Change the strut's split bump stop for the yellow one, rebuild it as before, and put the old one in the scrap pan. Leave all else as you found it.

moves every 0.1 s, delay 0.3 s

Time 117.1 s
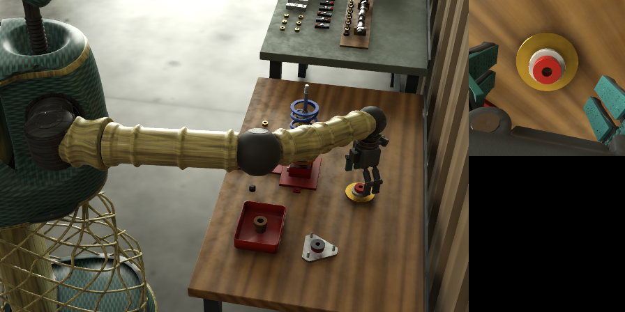C539 R594854661499600500532500405112e510763582

R500501500
R500510500
R500519501
R500521501
R500516500
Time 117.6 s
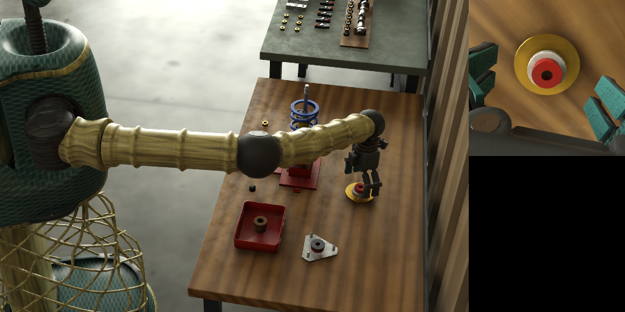C539 R594854661500600500532500405112e510764582

R499508500
R500502501
hold
hold
R499499500500500500460
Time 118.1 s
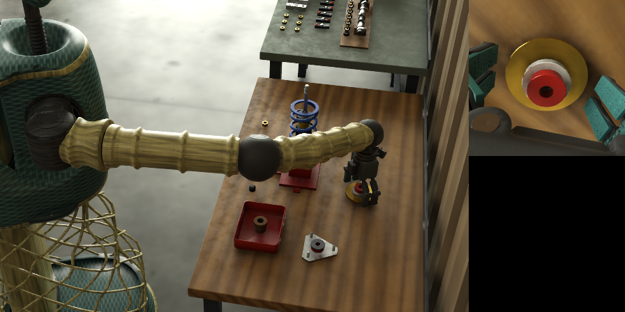C539 R594863661500600500532500405112e511767584

R499499500500500500460
R500500501500500500461
R500500501
R500498501
R500487500e500497496
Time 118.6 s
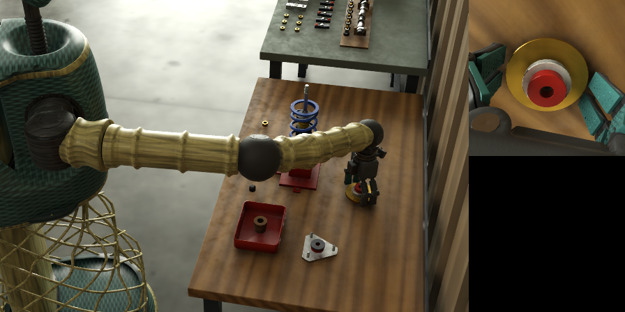C539 R594863661500600500532500405089e511767584

R500472500
R499459501
R497453502e499475495
R497451502e497477492
R495451503
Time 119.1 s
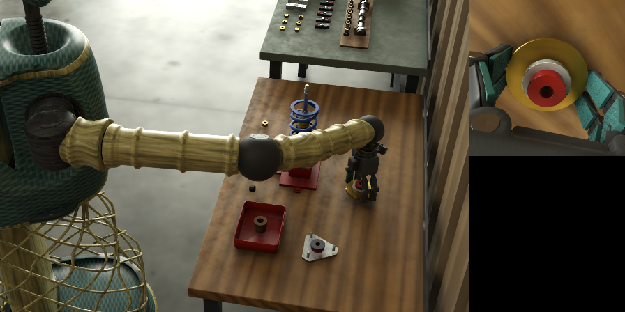C539 R595855661500600500532500405089e510761582

R494451504
R492452506e496474497
R490453507e496478496
R488454508e495477496
R487455508e495476498
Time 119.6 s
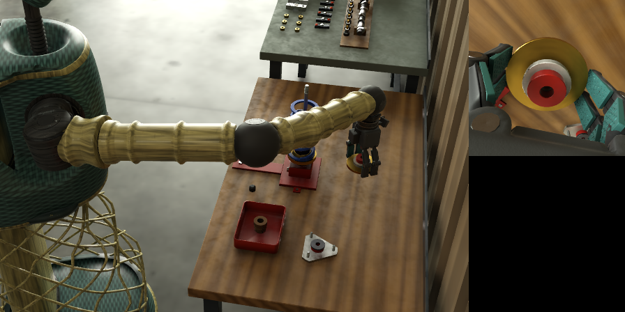C539 R592829663500600500532500405089e508747578

R484455510e495477499
R483456512e494477499
R481457513e494477500
R478459514e494478501
R476461515e494478502
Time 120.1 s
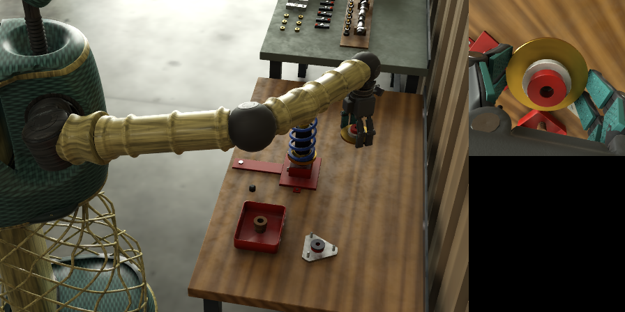C539 R584804667500600500532500405089e505734577

R475463516e494479502
R474463517e494480503
R472465518e493480504
R470467519e493481504
R469470520e494482505
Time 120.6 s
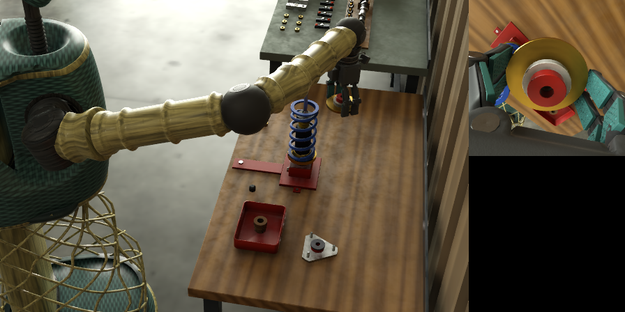C539 R572783675500600500532500405089e502722577

R469475521e494483506
R471490519e497491505
R476505515
R487518509
R495523504
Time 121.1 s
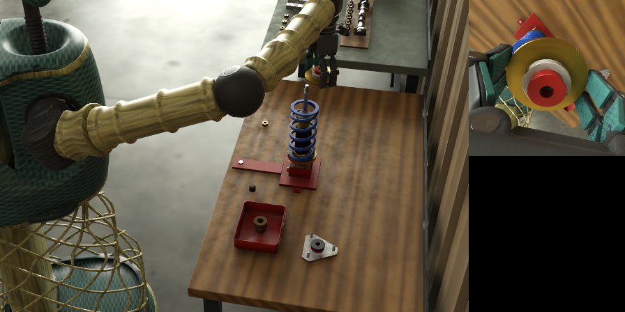C539 R555767686500600500532500405089e499713580

R498516501
hold
hold
hold
hold
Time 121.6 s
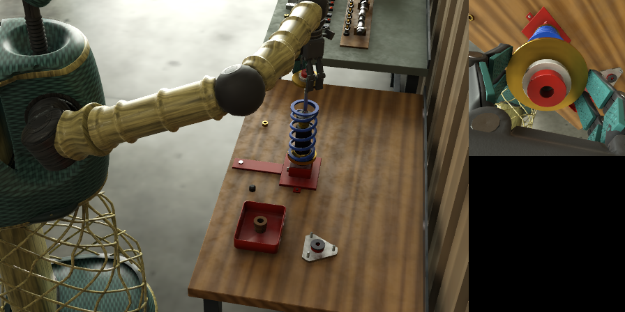C539 R549776689500600500532500405089e499715580

hold
hold
R500499501
hold
hold
R500499500
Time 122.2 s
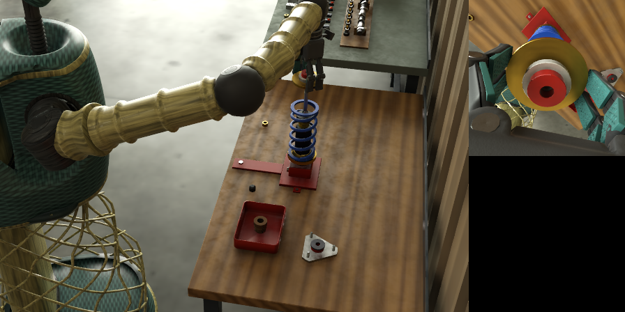C539 R549776689500600500532500405089e499715580

hold
R500500500
R499502500
R499505500e502506498
R499508500
R499507500
R499502500
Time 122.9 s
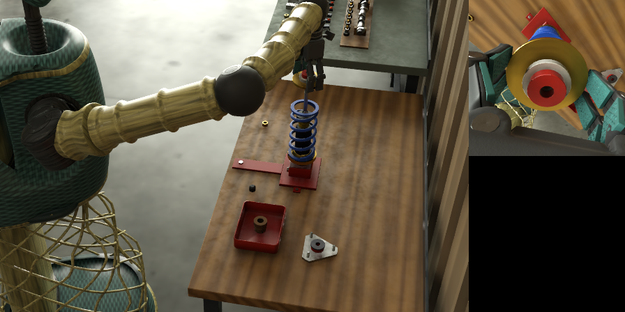C539 R550777689500600500532500405089e500716580

hold
hold
hold
R500505501
R499511501
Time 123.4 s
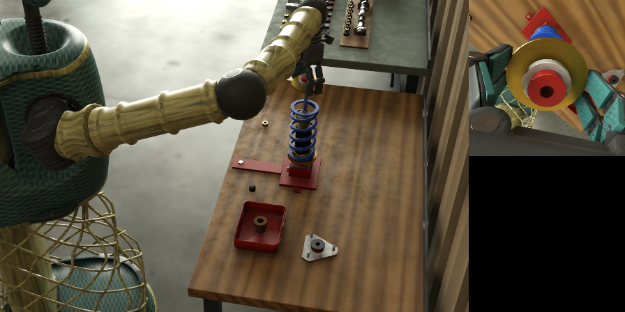C539 R549779689500600500532500405089e500717579

R499514500
R500514500
R500518500e504511498
R500524500e505514498
R500527500e504513499
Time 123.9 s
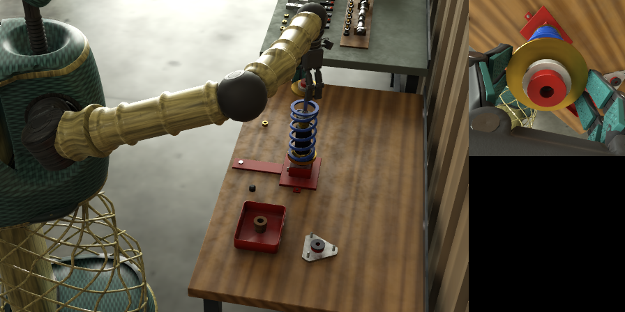C539 R549785689500600500532500405089e501719580

R499525500e504511500
R499519500
R499512500
hold
R499502501
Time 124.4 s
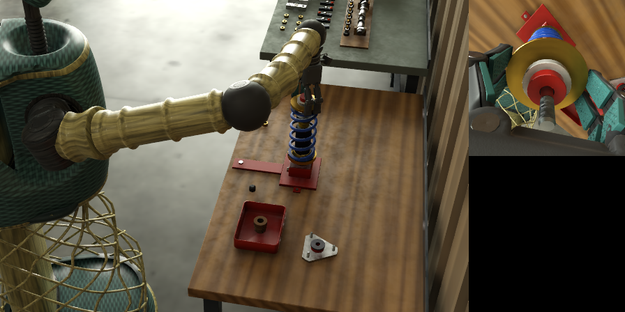C539 R550799689500600500532500405089e503726579

hold
hold
R500503501500500500523
hold
R500501500
hold
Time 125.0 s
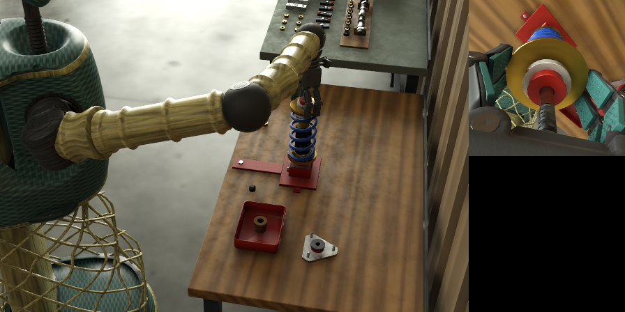C539 R549800689500600500532500405093e503726579

R499491500
R500478501e497492499
R500464499e495487498
R500455495e492481496
R501456486e490481489
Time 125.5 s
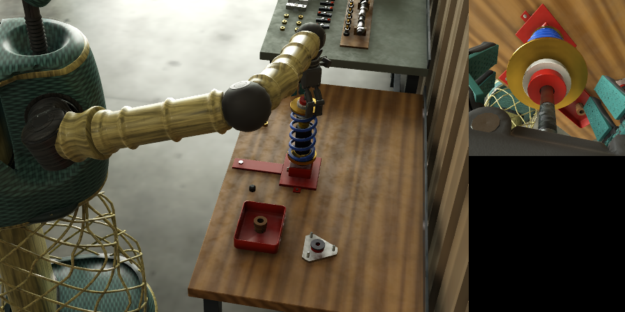C539 R550796689500600500532500405112e503724579

R502464474e490486479
R503481461e490495468
R503499452e490503460
R503514449e490510457
R503522451e490513459
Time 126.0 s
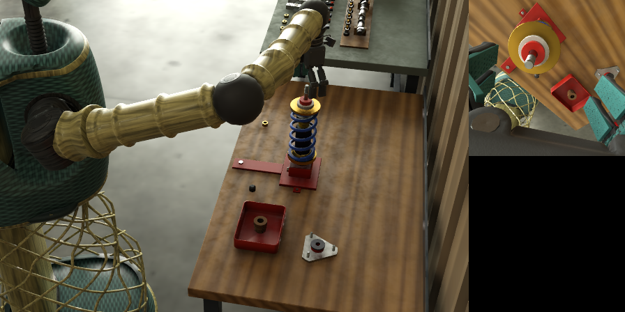C539 R550776678500600500532500405112e498717570

R503527453e490516461
R503530454e490517464
R503533455e489518465
R503533457e489519467
R502534458e489518470
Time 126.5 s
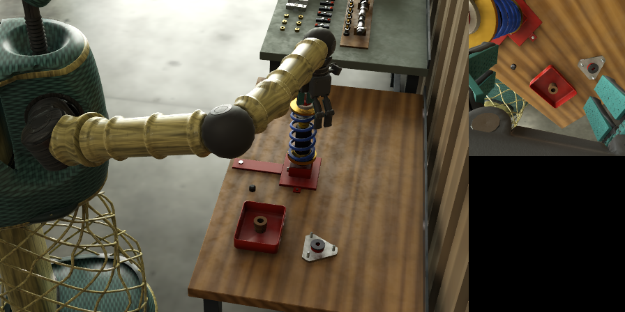C539 R552788651500600500532500405112e492724547

R502536459e488518471
R502537461e489520474
R502540462e489519476
R502542465e490521478
R502543467e491521481
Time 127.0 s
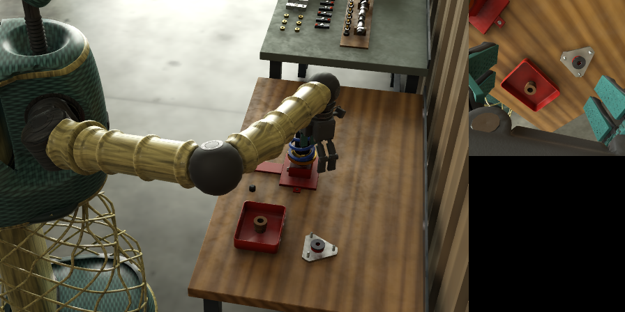C539 R554808627500600500532500405112e486735530

R501546471e493520485
R501547475e495521488
R501550479e497522491
R501551484e501521497
R500547489e503519500
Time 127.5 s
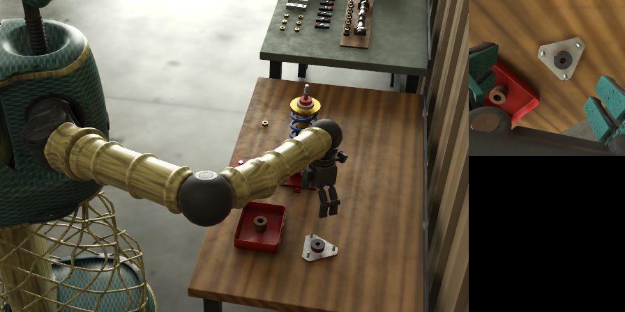C539 R555833610500600500532500405112e481746520

R499538495e503515501
R499525499e503510502
R499510500
hold
hold
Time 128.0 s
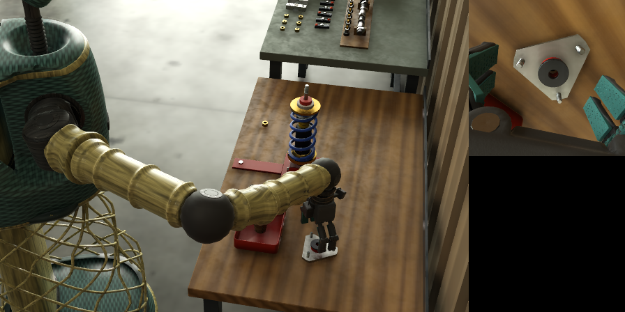C539 R556856605500600500532500405112e482756520

hold
hold
R500499501
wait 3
R500508501
R500517501
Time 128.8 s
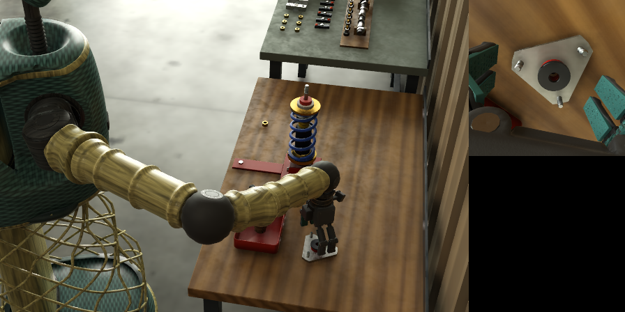C539 R556856605500600500532500405112e482756520

R500518500
R500513500
R499507500
hold
hold
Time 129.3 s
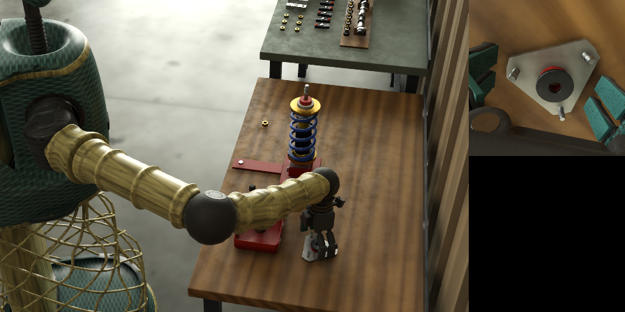C539 R556863605500600500532500405112e484758521

R499499501500500500468
hold
hold
hold
R500497500
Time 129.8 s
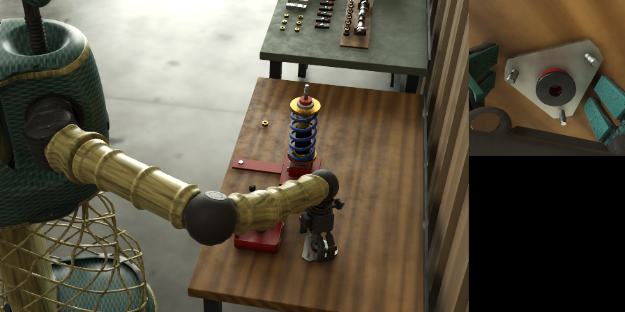C539 R556864605500600500532500405098e484758521

R500485500e498497498
R500471502e495491495
R500458505e496485497
R500451509e497481499
R499451514e499481502
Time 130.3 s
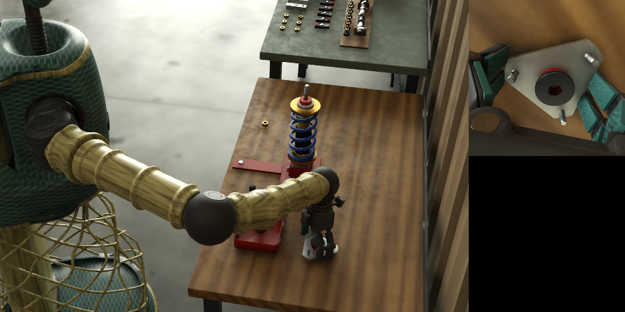C539 R556858605500600500532500405094e483756520

R499453517e501481505
R499454521e503481508
R498456524e505482511
R498457528
R498459529
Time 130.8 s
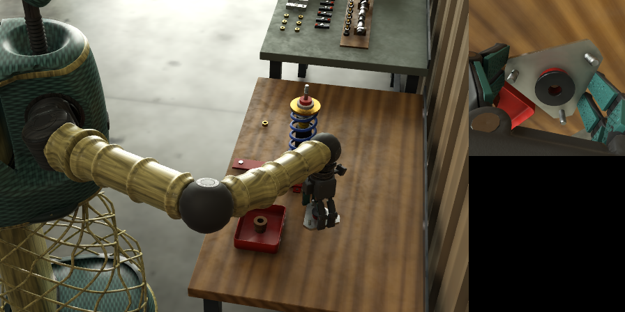C539 R555832613500600500532500405094e482746521

R498460531e509482519
R498461533e509484519
R498463534e510483522
R498464535e510482524
R497465536e510482526
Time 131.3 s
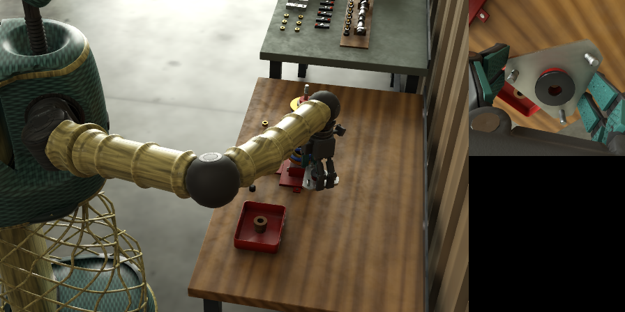C539 R554810629500600500532500405094e486736531

R497466537e509481527
R497466538e509482529
R497468539e509483530
R497469539e509483532
R497469540e508484532
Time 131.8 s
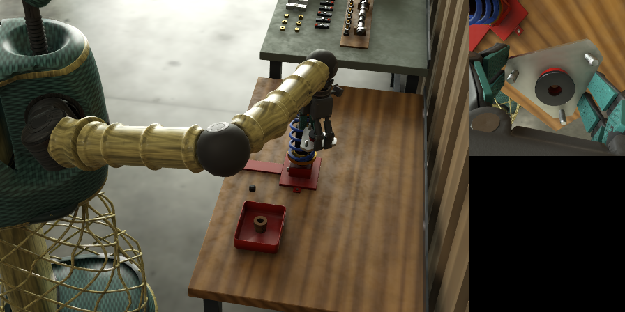C539 R552791649500600500532500405094e492725545

R497471540e507485533
R497472541e506485535
R496474543e506486537
R496479544e506488538
R497490542e506493536
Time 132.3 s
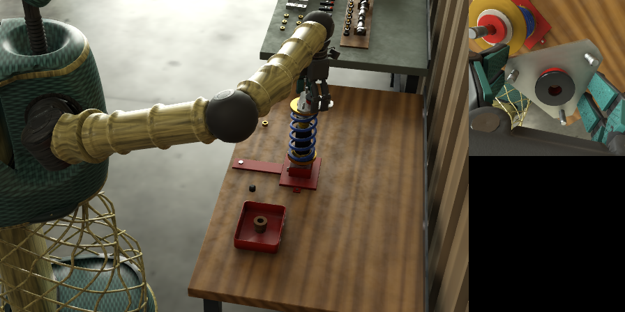C539 R551775671500600500532500405094e496717564

R498502536e507500531
R498515523e507506520
R499521511e505508507
R499515503
hold
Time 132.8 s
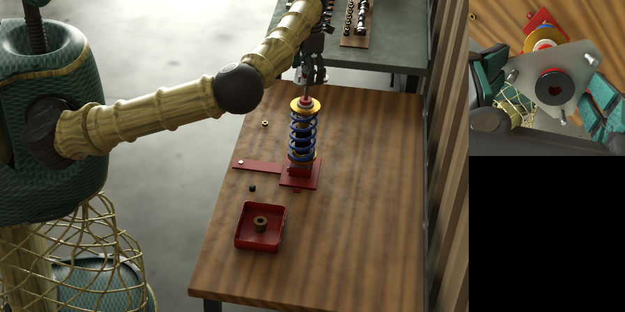C539 R549773691500600499532500405094e499714581

hold
hold
R500503500
R500506500
R500507500
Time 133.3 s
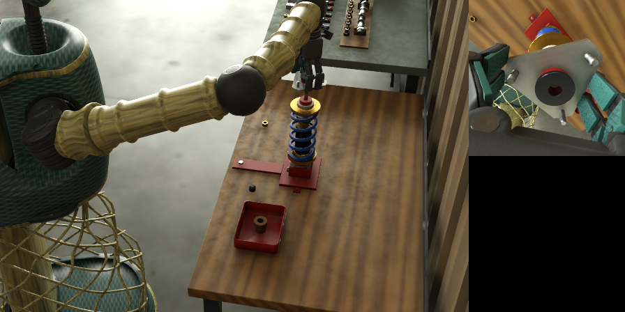C539 R549777692500600500532500405094e500716582

R500506500
R499504500
hold
hold
R500498500
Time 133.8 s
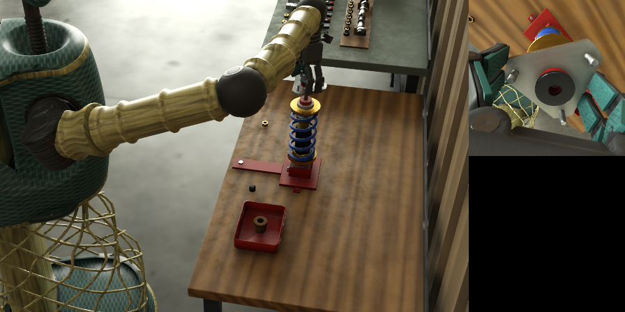C539 R549780692500600500532500405094e501717582

hold
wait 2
R499506500
R499513500e503508499
R500518500e504511499
R500520500e504511499
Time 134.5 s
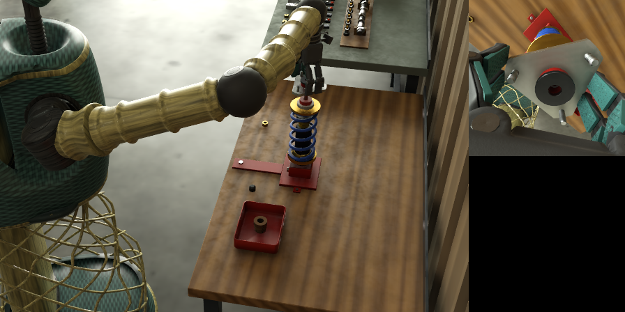C539 R549781691500600500532500405094e501717582

R499518500
R499512500
R500506500
hold
hold
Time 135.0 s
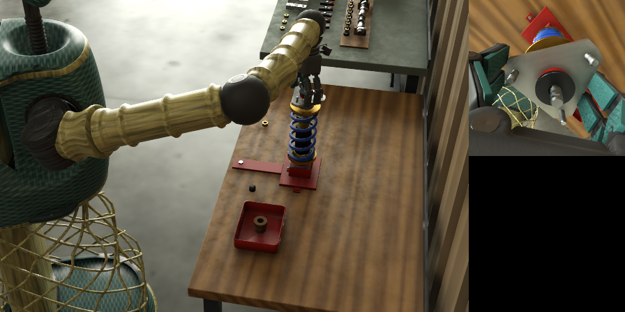C539 R549791691500600500532500405094e502722581

R500502501500500500518
hold
hold
hold
R499493500
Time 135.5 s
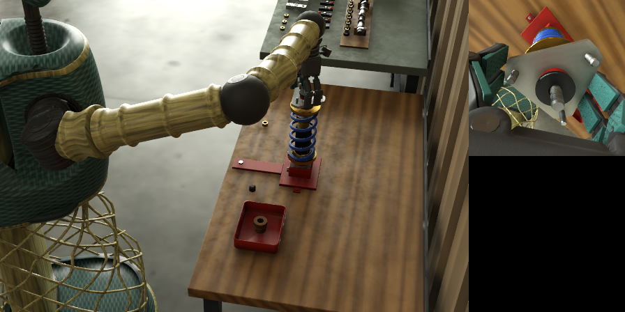C539 R549792692500600500532500405111e503722581

R500480500
R499469503500497500500e496489502
R496464508500491500500e497489506
R493471516500486500500e498490513
R489481528500484500500e500493522
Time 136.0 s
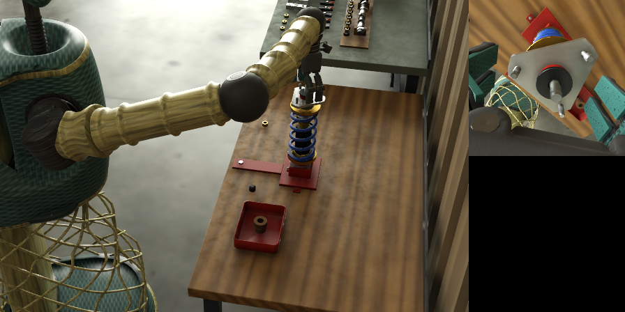C539 R549784692500600500534500406112e501719582

R485493537500484500500e503499530
R483504541500483500500e505504533
R483512541500483500500e505507533
R484516540500483500500e505510533
R484520539500482500500e505513533
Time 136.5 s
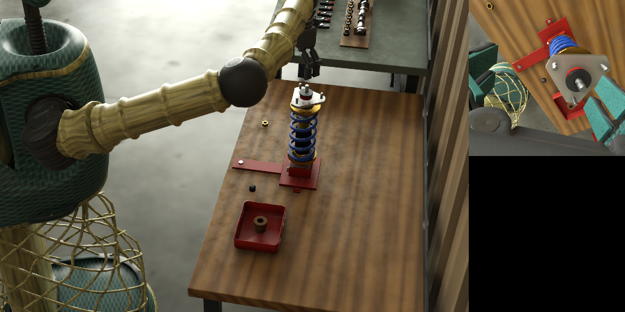C539 R543775705500600500558500418112e501716590

R484522539500482500500e504514532
R484524537501483500460e504516531
R485526535501483500460e503516529
R486530532500482500460e503519529
R488534530500482499460e503521527
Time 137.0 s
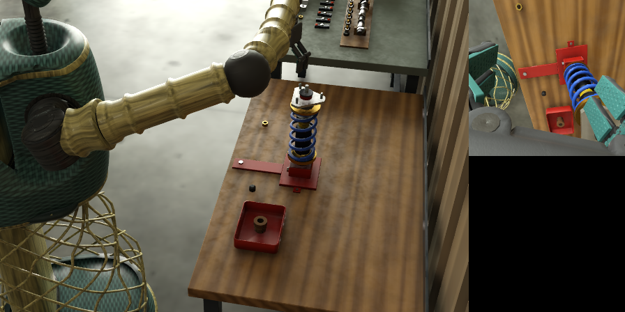C539 R533787729500600500583500445111e504724613

R488537528501483500463e503524525
R489538524501483500500e502523522
R491540521501482500500e502525520
R493542518500482500500e501525518
R493544515500482499500e501526515
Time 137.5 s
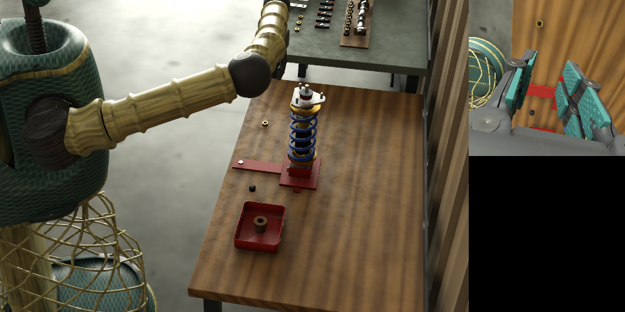C539 R527804744499600500596500473034e505733625

R494544512501483499500e502528512
R495545510501483500500e502529511
R497546508500482500500e500527510
R497546506500482500500e500528509
R497546504501483500500e500527507
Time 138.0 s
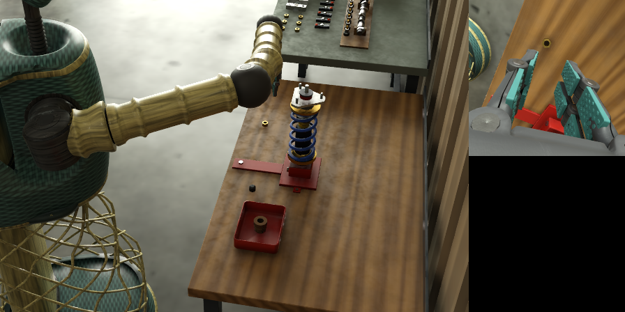C539 R523830753500600500600500510034e506751636

R499540502501485499500e500524506
R499533500500489500500e500522503
R500520500500493500500
R499510500
hold
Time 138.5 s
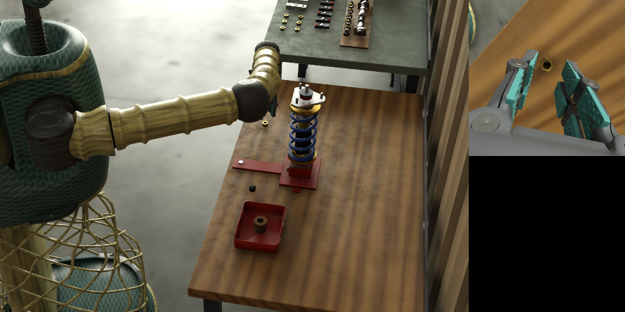C539 R523853755500600500592500539034e506765640

hold
R500508500
R500517500
R500514500
hold
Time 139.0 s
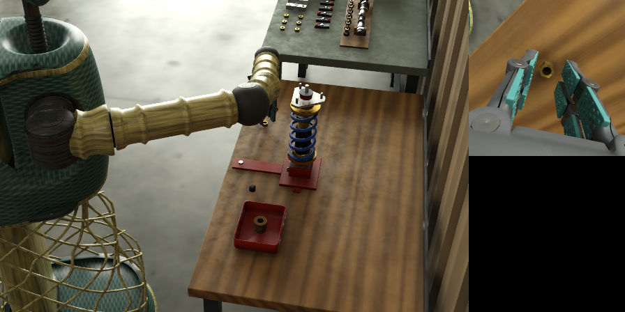C539 R523857755500600500591500541034e506767641

hold
R500499500500500500466
R500500500
hold
hold
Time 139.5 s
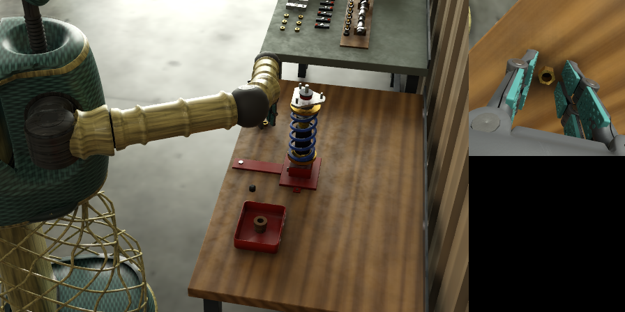C539 R523861755500600500591500541028e506768641

R500498500
R500486500500498500500e501494497
R500472500500496500500e502488495
R501458498500491500500e502479493
R502450497500486500500e502474492
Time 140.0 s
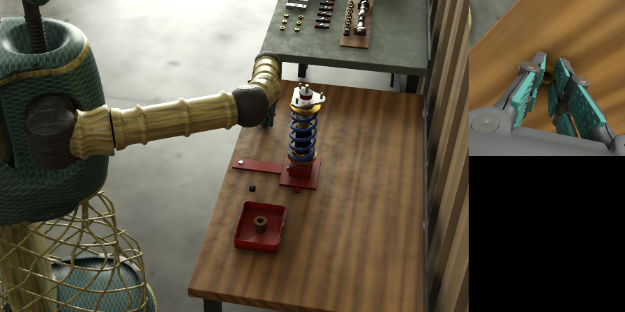C539 R523859755500600500591500542015e506767641

R502448493500484500500e502472489
R504447491500484500500e501470485
R505448488500484501500e501473484
R507448485499484501500e501476482
R508451481499483500500e501477480
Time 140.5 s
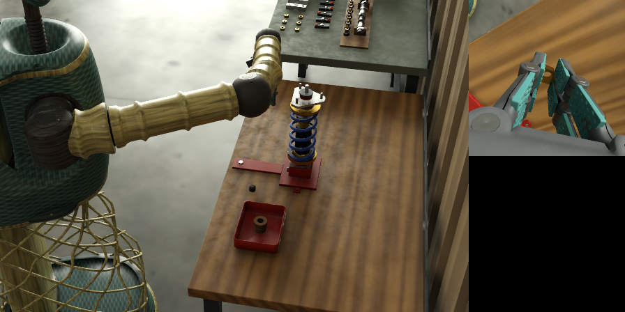C539 R524832752501600500577499563015e507753635

R509453477500483500500e501477475
R511455474500484501500e501480474
R512457470499484501500e501483473
R513461468499484500500e500484470
R514463465500484500500e500485468
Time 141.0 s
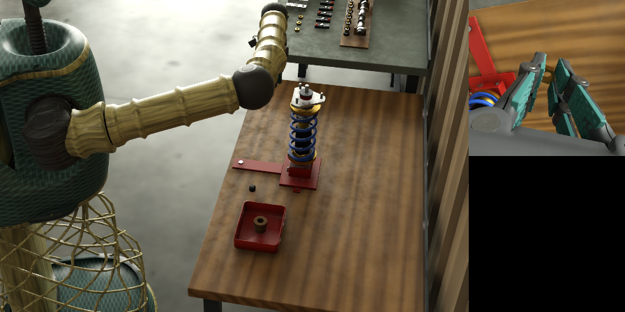C539 R528805741500600501554499584015e508740622

R515465462500484501500e499486466
R517468460500484501500e499489467
R517471459499484500500e498492466
R517472459499484500500e497492466
R517473458500484500500e496492466
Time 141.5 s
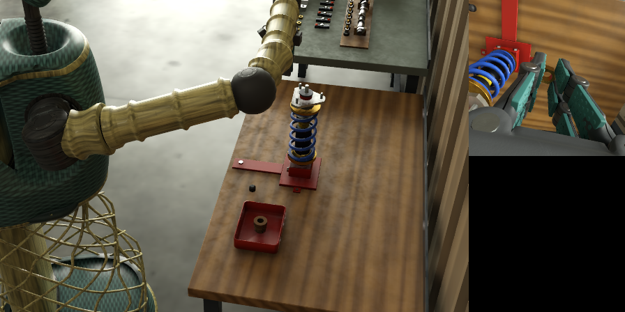C539 R536785721500600501525499597015e507733604

R517475457500484500500e496494467
R517480457499485500500e496497469
R516487461499486500500e496500471
R511501473500490500500
R505512486500493500500
